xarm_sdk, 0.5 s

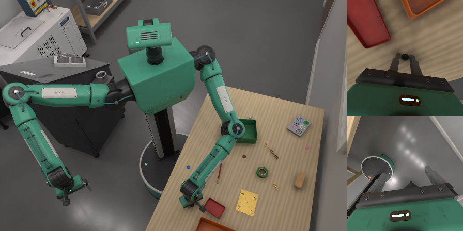R 338 -591 248, 0 0 -100, 0 -100 0, 110. L 565 -116 14, 1 0 -100, 0 -100 0, 29. Base. Camera 995 -298 1433, -56 21 -80, 45 89 -9
right.set_servo_cartesian([338.3, -591.2, 248.3, -179.9, 0.1, 0.0])
right.set_gripper_position(850)
left.set_servo_cartesian([565.4, -116.0, 13.8, -179.8, -0.4, -0.2])
left.set_gripper_position(224)
base.move(0.0, 0.0, 0.0)

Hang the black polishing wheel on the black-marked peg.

right.set_servo_cartesian([338.2, -591.1, 248.3, -179.9, 0.1, 0.0])
left.set_servo_cartesian([565.4, -115.4, 13.2, -179.8, -0.5, -0.3])
left.set_gripper_position(194)
